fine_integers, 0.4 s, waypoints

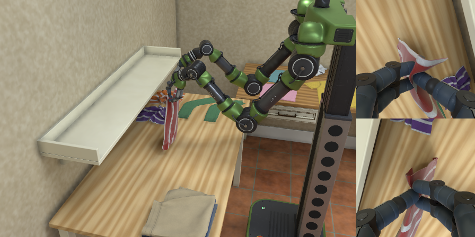R 703 -70 383, 37 0 -93, -82 -47 -32, 0, tips 0 -4 141, 12 5 143, -12 5 144. L 690 144 370, 37 0 -93, 81 -49 32, 0, tips 0 5 142, 12 -7 144, -12 -7 144. Base. Camera 201 1634 1182, 25 -82 -51, -96 -28 -2
70282,-7039,38348,-24963,14968,-4716,0,0,-449,14142,1151,525,14340,-1152,535,14426,69003,14411,37005,25136,14761,4806,0,0,528,14176,1151,-650,14377,-1151,-704,14444,0,0,0

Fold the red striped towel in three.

72846,-7603,41027,-24623,14857,-5201,0,0,1024,13285,1151,-640,13772,-1152,-691,13807,72182,13823,39619,24956,14526,5356,0,0,-1045,13333,1152,618,13773,-1151,690,13817,-1,-16,-1
